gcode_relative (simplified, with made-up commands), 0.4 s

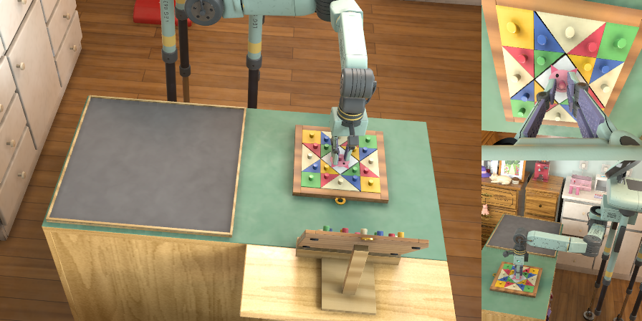R 632 402 781, 0 0 -100, 12 -99 0, 19. Base. Camera 1782 208 2022, -66 -4 -75, -9 100 3

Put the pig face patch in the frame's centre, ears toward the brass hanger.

G91 G1 X-2.1 Y-1.2 Z46.2 A0.0 B0.0 C0.0 S59.1
